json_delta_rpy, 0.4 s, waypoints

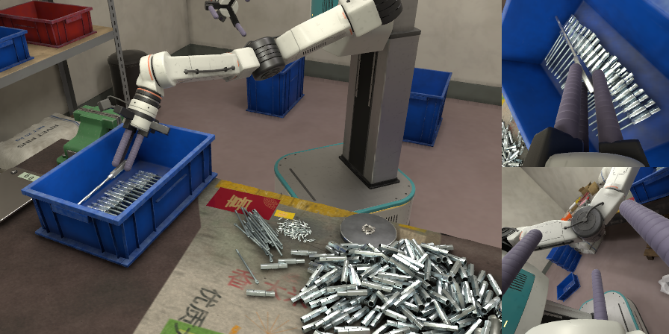R 422 -52 946, 7 100 -7, 99 -6 11, 116. L 875 442 767, 54 42 -73, 24 -91 -34, 19. Camera 895 1486 1378, -27 -80 -53, -94 33 -2

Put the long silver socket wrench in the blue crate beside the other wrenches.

{"right": {"position": {"x": -0.2, "y": 0.0, "z": 0.2}, "rotation": {"roll": 0.0, "pitch": -0.1, "yaw": 0.0}}, "left": {"position": {"x": -0.2, "y": 0.3, "z": -50.8}, "rotation": {"roll": 0.1, "pitch": -0.2, "yaw": 0.0}, "grip": 0.00}}
